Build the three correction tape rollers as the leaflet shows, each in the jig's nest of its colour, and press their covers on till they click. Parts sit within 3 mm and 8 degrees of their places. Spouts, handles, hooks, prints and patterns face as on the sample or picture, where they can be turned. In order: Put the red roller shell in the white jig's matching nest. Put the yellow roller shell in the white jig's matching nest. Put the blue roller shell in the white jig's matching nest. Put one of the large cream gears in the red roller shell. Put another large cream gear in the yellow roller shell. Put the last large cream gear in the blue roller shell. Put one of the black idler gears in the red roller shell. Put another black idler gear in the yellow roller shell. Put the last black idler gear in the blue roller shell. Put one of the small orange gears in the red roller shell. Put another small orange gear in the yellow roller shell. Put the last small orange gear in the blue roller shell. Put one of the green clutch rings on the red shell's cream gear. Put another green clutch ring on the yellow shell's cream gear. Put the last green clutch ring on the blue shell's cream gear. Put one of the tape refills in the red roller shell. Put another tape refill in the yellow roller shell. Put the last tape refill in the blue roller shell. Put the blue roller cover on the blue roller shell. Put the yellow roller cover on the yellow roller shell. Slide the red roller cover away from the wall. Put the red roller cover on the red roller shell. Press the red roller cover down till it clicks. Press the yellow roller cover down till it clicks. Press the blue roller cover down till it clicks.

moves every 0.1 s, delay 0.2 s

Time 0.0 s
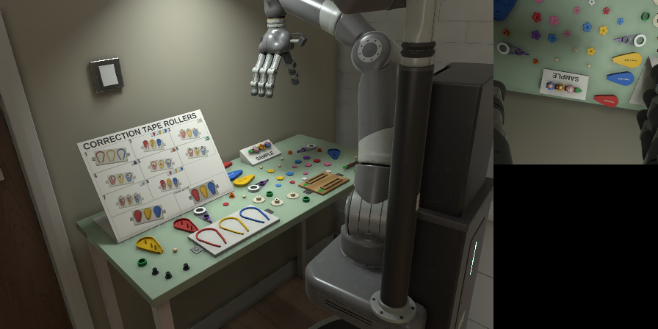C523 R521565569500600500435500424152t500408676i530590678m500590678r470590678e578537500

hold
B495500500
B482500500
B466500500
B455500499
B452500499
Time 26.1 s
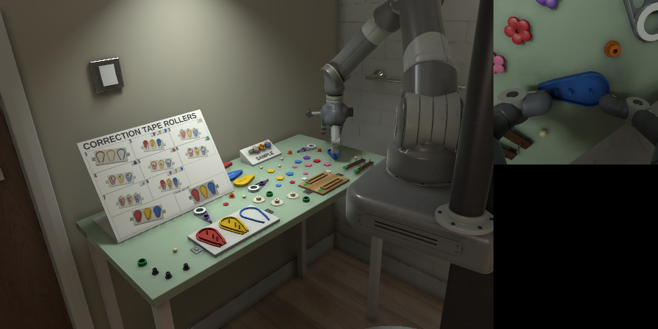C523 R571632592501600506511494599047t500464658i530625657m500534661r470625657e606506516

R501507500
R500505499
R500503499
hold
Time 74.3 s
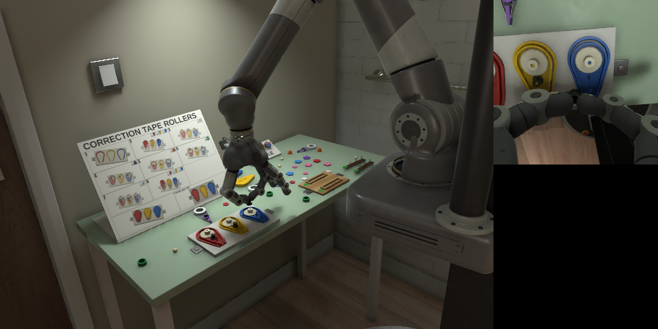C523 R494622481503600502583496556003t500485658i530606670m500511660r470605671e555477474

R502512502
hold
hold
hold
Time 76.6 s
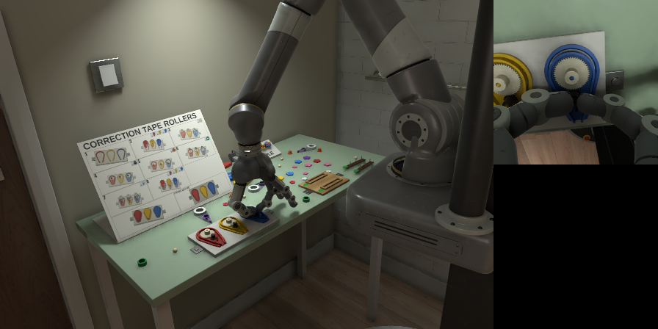C523 R497632484503600502584497554005t500484658i530606670m500512660r470605671e551481478

R511473520i500513491r500514490
R518481534i500511492r500512491e526492503
R522492544i500506495r500508494e521499512
R524499549i500505496r500505496e517502515
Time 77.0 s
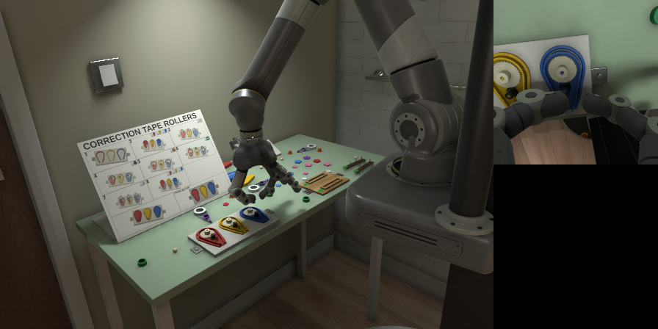C523 R500622490502600502584497554013t500481658i530618662m500517660r470617663e561476477

R525500549i500505496e516503516
R525500549r500501499e515504516
R525500550e514505516
R525501549501501499500e513507517
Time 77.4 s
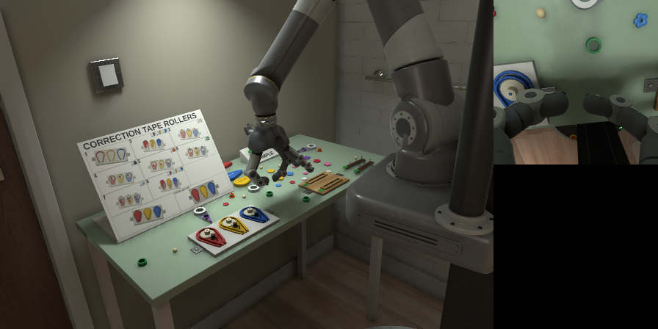C523 R511621511502600502584497554014t500480658i530623658m500518660r470624658e569477483

R524500549501503499500
R524500549501508500500
R524500549501513500500
R525500549501515499500
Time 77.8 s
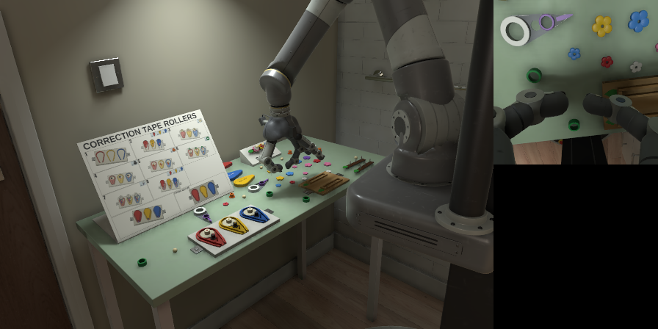C523 R522621533503600502586497551014t500480658i530624657m500518660r470624657e574481491

R525500549501516498500e507512519
R524500549501516499500
R524500549501516499500
R524500549501516499500
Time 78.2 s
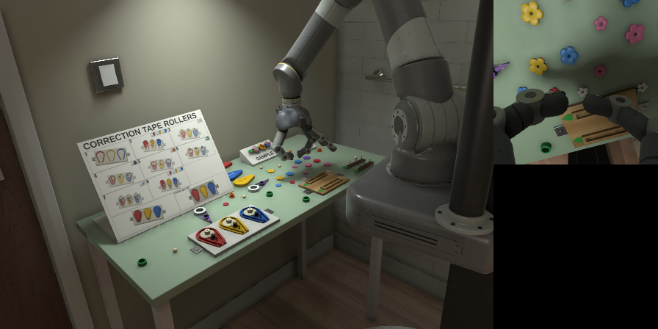C523 R534621554505600501595495530014t500480658i530625657m500518660r470624657e578486499

R524500549501516499500
R525500549501516499500e505520522
R525500549500516499500e506523523
R525500549500515499500e503525523
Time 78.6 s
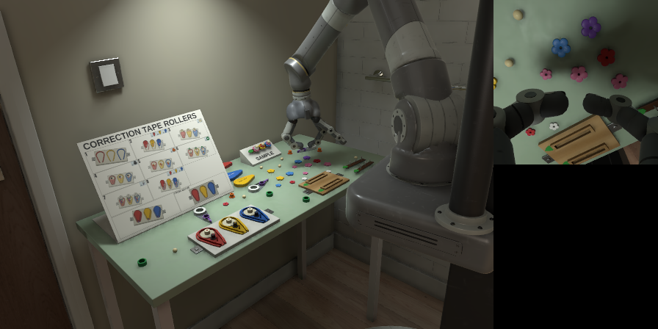C523 R545621576506600500600494505014t500480658i530625657m500518660r470624657e580494508

R524502548501515499500e501527522
R520511542501515499500e500530523
R516521533501514499500e499531522
R510525520501510499500
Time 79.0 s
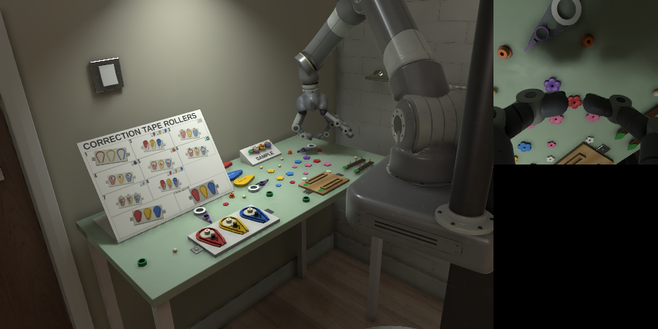C523 R556622596507600498598492482014t500480658i530625657m500518660r470624657e581506519

R503522508501505499500
R500512501
R500504500501500500500
hold
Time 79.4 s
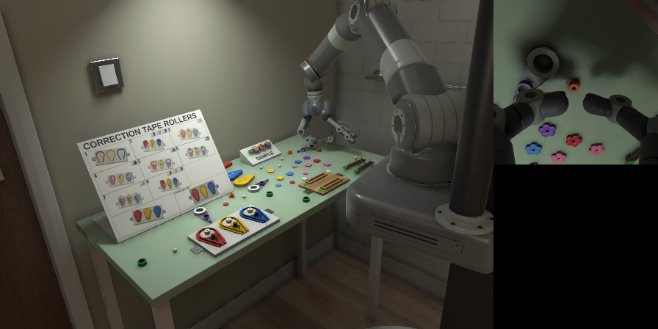C523 R560632604508600497595491469014t500480658i530625657m500518660r470624657e580515524

hold
hold
hold
R500504499
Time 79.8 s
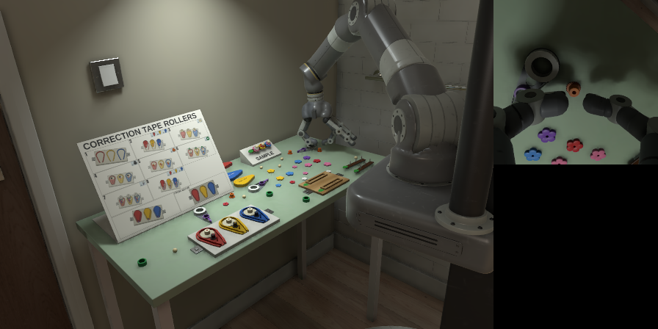C523 R560632604508600497595491469014t500480658i530625657m500518660r470624657e580514524

R500508499
R500509500
R500507500
R500504500
R500503500
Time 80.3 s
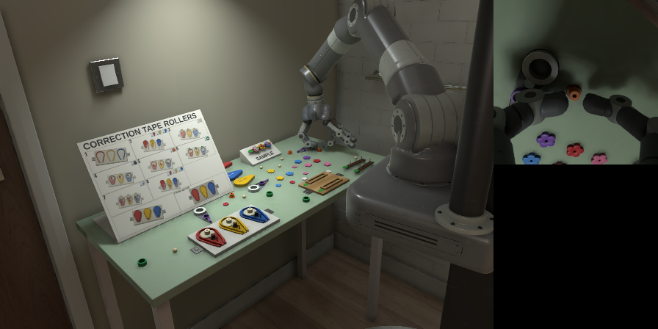C523 R560635604508600497595491469014t500480658i530625657m500518660r470624657e580516525

hold
hold
hold
Rt500505500m500495500
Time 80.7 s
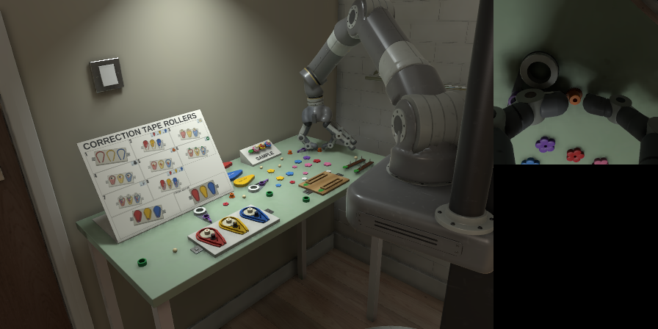C523 R560636604508600497595491469014t500480658i530625657m500518660r470624657e580517525

hold
Rt500505500m500495500
Rt500504500m500495500
Rt500499499m500499499
Rt500501498i500497502m500496497r500497503
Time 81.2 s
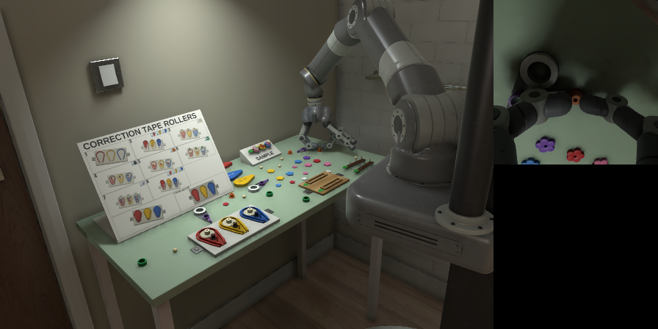C523 R560636604508600497595491469006t500484658i530625657m500514660r470624657e580516525

Ri500494505r500493506
Ri500493506m500496498
R499497499t500502499i500492506r500492506
R499491499i500492506r500492506
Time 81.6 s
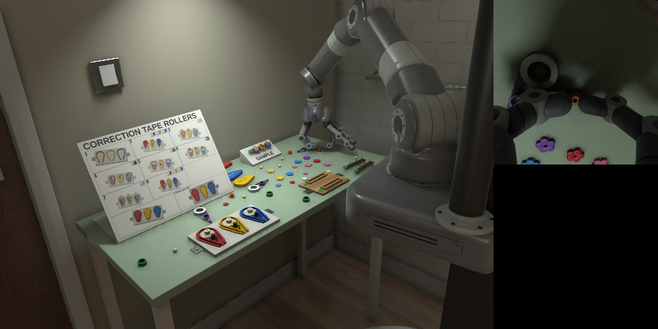C523 R560636604508600497595491469006t500484658i530621660m500513660r470620661e580516525

R497482495i500492506r500492506
R494474488i500492505r500493505
R487475476e499474483
R479485463e496472480
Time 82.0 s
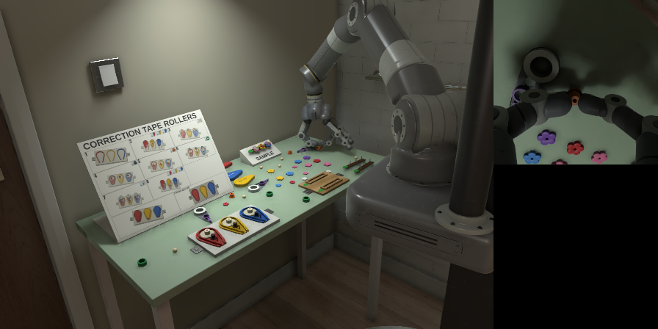C523 R559631602508600498595492469005t500484658i530612667m500513660r470611668e579511521

R474495455t500503499i500498501e492473479
R472499453e490476479
R472500452e489479480
R472500452e488481480
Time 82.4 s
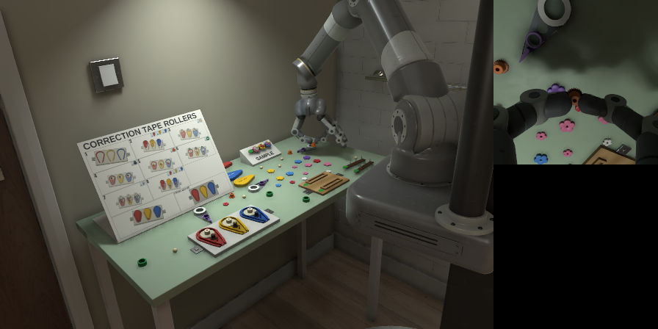C523 R549625586508600498595492469005t500484658i530606670m500513660r470608670e576499512

R473500452e488482480
R473500452e488484480
R473499452e488486481
R473499452e488488481
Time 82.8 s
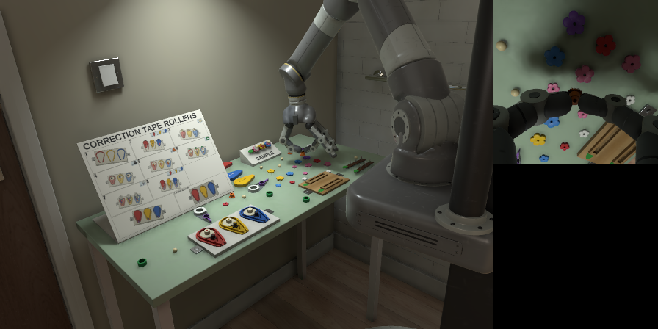C523 R537626565508600498595492469005t500484658i530606670m500513660r470608670e571491503

R473500453499497500500e488489481
R473500452499492500500e488490482
R472500452499489500500e488491483
R472500452500487500500e488492483
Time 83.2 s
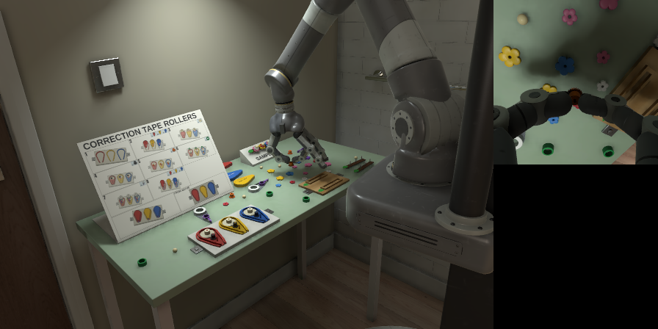C523 R524626544508600498596491472005t500484658i530606670m500513660r470608670e565485494

R473500453500487500500e488494484
R473500452499487500500e488495485
R473500452499487500500e487496485
R472500452500487500500e486497485
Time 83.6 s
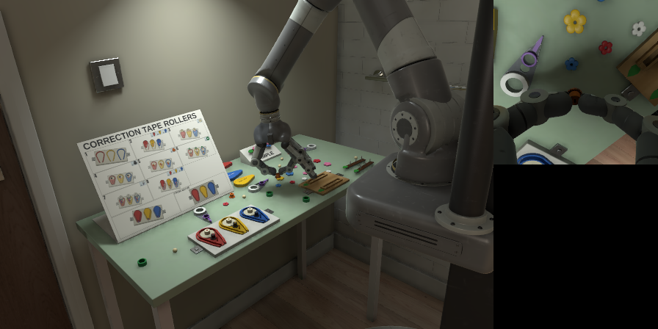C523 R512625523509600500599491491005t500484658i530606670m500513660r470608670e560482487

R473500452500487500500
R473500452499487500500
R473500453499487500500
R472500452499487500500
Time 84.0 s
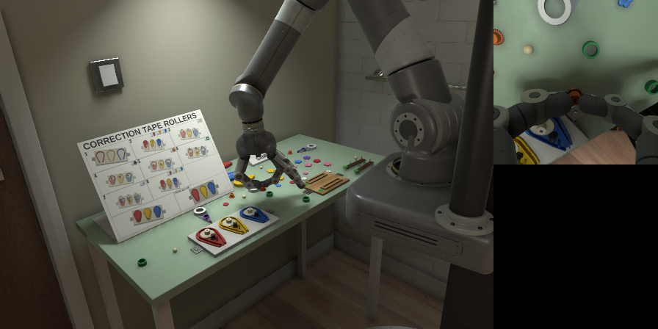C523 R499626502509600502599491511005t500484658i530606670m500513660r470608670e553481480

R473500452500487500500e483503489
R473500453500487501500
R473500453499487501500
R473500453499487500500
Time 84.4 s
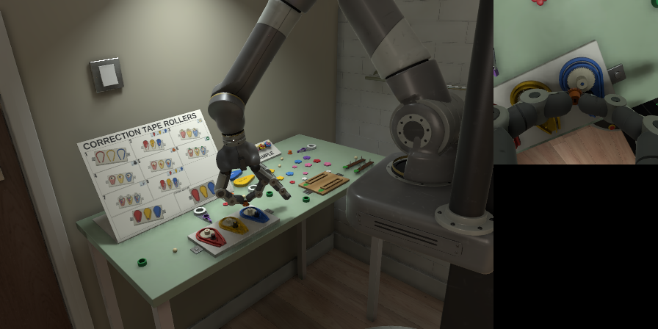C523 R488626484509600503595490528005t500484658i530606670m500513660r470608670e546482476

R475501457500488500500
R480502465500491501500e483508492
R486504475499494501500
R491507485499496501500
